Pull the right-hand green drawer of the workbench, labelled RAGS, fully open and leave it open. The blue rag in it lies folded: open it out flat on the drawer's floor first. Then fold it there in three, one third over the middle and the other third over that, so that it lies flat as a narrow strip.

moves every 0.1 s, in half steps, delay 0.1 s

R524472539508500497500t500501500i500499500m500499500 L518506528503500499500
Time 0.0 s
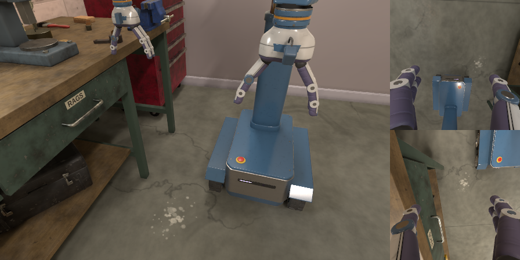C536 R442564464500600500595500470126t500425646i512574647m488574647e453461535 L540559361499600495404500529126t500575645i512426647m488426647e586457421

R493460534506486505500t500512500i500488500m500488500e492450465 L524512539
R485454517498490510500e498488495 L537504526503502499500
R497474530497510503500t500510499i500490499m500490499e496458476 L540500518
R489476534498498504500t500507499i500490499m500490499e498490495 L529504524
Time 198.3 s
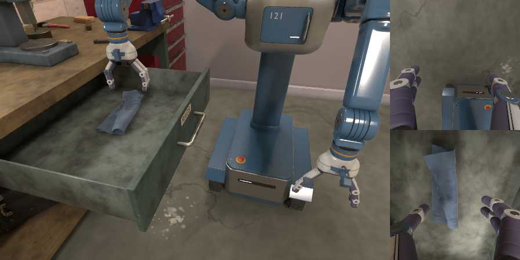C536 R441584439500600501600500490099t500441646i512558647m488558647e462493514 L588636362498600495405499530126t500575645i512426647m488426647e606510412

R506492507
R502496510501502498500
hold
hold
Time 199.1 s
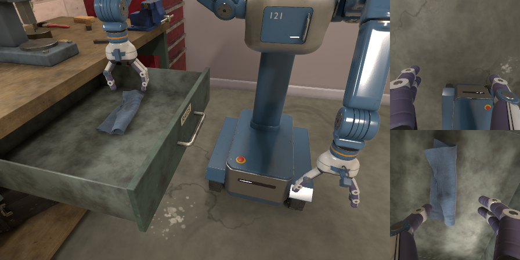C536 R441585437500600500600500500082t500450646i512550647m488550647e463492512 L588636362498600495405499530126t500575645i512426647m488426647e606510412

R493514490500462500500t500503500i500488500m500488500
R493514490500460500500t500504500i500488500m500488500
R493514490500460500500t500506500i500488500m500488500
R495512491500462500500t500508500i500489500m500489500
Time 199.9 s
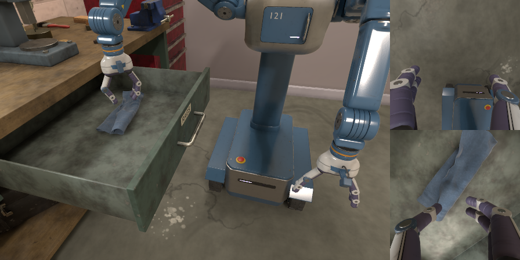C536 R438592429500600501582499557042t500468646i512527647m488527647e466491496 L588636362498600495405499530126t500575645i512426647m488426647e606510412

R494512493500462500500t500505500i500499500m500499500
R493512492498462499500t500510498i500495499m500495499
R492514490498460499500t500502501i500503501m500503501
R493514490500460500500
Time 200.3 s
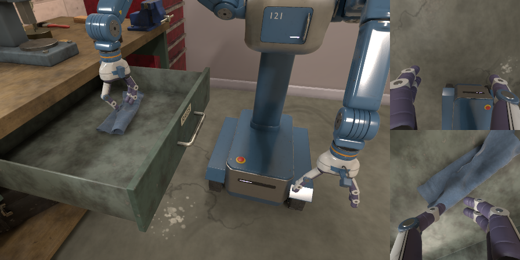C536 R436595426500600501566499575031t500475645i512523646m488523646e467492492 L588636362498600495405499530126t500575645i512426647m488426647e606510412

R495514491502462501500t500498501
R494512489500462500500i500501500
R494514489500460500500
R493514490500460500500
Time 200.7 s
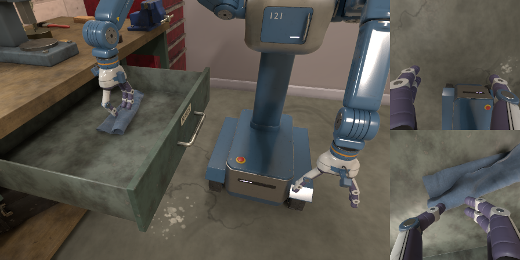C536 R435598423500600502542498591035t500473646i512526647m488526647e468494486 L588636362498600495405499530126t500575645i512426647m488426647e606510412

R493514490500462500500
R493516490500462500500
R494522493500468500500
R497530497500476500500
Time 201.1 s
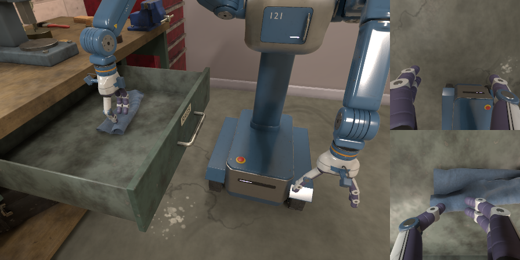C536 R433603419500600502513498599036t500473646i512526646m488526647e470498479 L588636362498600495405499530126t500575645i512426647m488426647e606510412

R499532502500488500500
R499528506
R499516506
hold
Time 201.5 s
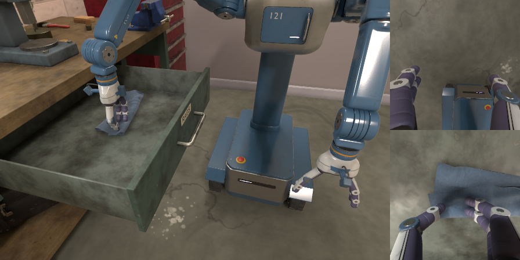C536 R433609418500600502507498600035t500473646i512526646m488526647e470502476 L588636362498600495405499530126t500575645i512426647m488426647e606510412

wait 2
R501498507500500500500t500499500
hold
R498498510500502500500
R491498511500508500500
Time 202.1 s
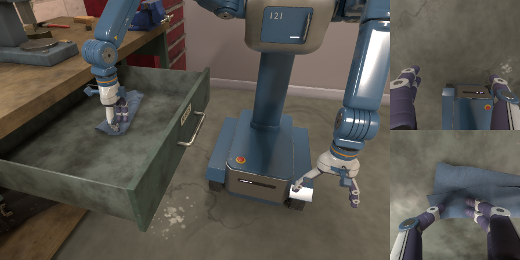C536 R433609418501600502507498600036t500473646i512526646m488526647e470502476 L588636362498600495405499530126t500575645i512426647m488426647e606510412

R485498513500510500500
R484498515502512501500
R484498515501512503500
R485498513501514503500
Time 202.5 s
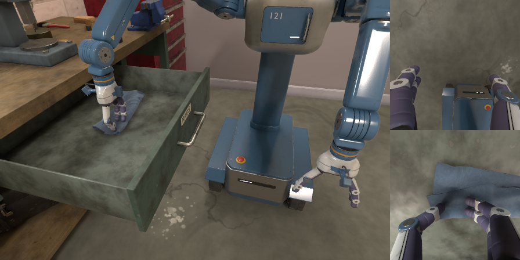C536 R430609420500600502515498599036t500473646i512526646m488526647e468503477 L588636362498600495405499530126t500575645i512426647m488426647e606510412

R485496513500514500500
R485498513500514500500
R490498513500510500500
R495496511502506501500
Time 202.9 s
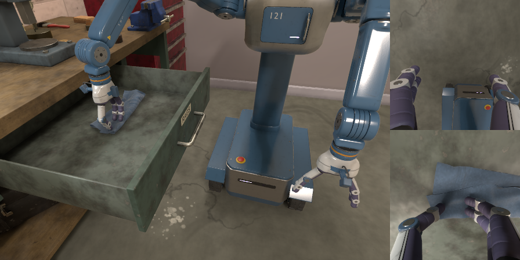C536 R427609421501600501523499597036t500473646i512526646m488526647e467504478 L588636362498600495405499530126t500575645i512426647m488426647e606510412

hold
hold
R501498507
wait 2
R501498507
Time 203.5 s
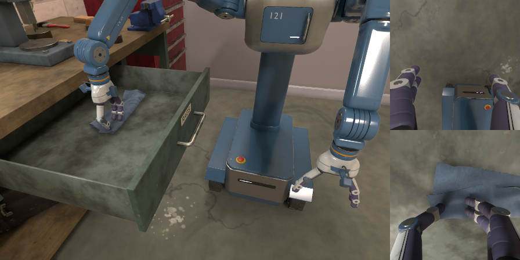C536 R427609421501600502524498597036t500473645i512526646m488526647e467504478 L588636362498600495405499530126t500575645i512426647m488426647e606510412

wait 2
R506502505500508500500
R512504503500516500500
R521502503500526500500
R529502504500534500500
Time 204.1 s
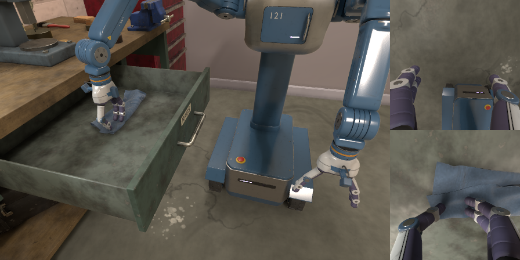C536 R428609421501600501531498595035t500473645i512526646m488526647e468504477 L588636362498600495405499530126t500575645i512426647m488426647e606510412

R533502504502540501500
R534502502502542501500
R532502502500542500500
R532502502500540500500m500501500
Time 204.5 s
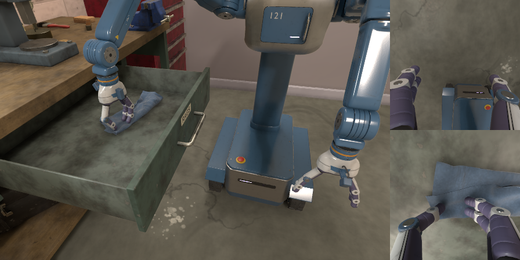C536 R434609419500600501555499584035t500473645i512526646m488526647e469501477 L588636362498600495405499530126t500575645i512426647m488426647e606510412

R530502503501536498500
R522502504501528498500
R513502506501518498500
R506502507
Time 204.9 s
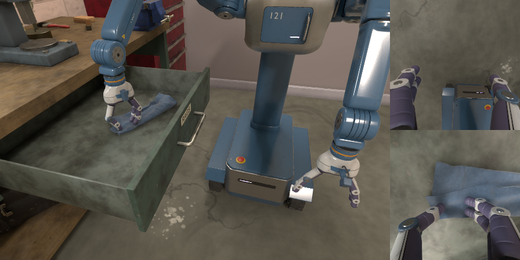C536 R439609418501600501572499569036t500473645i512526646m488526646e471499477 L588636362498600495405499530126t500575645i512426647m488426647e606510412

hold
hold
hold
R502482510502504501500t500505500i500496500m500496500
R502464510502508501500m500495500
